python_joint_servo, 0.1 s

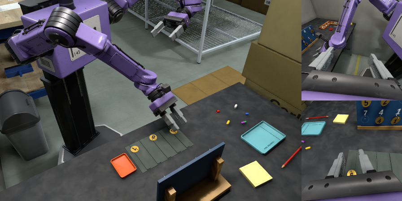R joints 124 0 33 94 41 55 109, 655 -71 925, 82 -12 -56, -13 -99 2, 39. L joints 150 58 31 108 28 -77 101, 440 143 1139, -14 -92 -37, -97 21 -14, 94. Torso joints 719. Camera 904 -635 1554, -42 63 -65, 83 56 1
right.servo_j([2.156, 0.001, 0.581, 1.642, 0.712, 0.966, 1.902])
right.gripper.move(0.039)
left.servo_j([2.626, 1.014, 0.535, 1.879, 0.489, -1.342, 1.763])
left.gripper.move(0.094)
torso.move(0.719)

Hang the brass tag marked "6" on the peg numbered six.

right.servo_j([2.126, 0.055, 0.634, 1.646, 0.896, 0.857, 1.740])
